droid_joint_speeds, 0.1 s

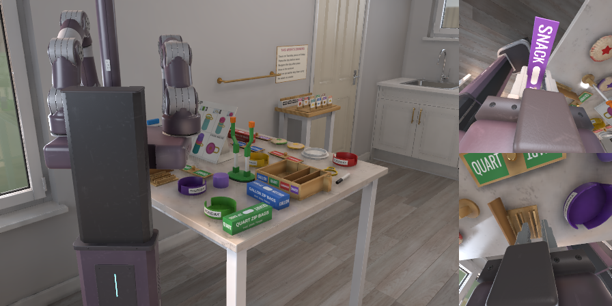R joints -15 27 43 96 -3 13 64, 382 -108 980, 0 -1 -100, -72 -69 0, 26. L joints 4 15 29 117 -1 19 56, 355 210 1070, -1 1 -100, 86 -51 -1, 33. Torso joints 874. Base. Camera -1260 -354 1555, 95 0 -32, 0 -100 0

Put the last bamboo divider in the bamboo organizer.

[-0.47, 0.33, -0.23, -0.45, 0.00, 0.35, 0.47, 0.72, 0.00, 0.00, 0.00, 0.00, 0.00, 0.00, 0.00, 0.68, 0.000, 0.000, 0.000, 0.00]
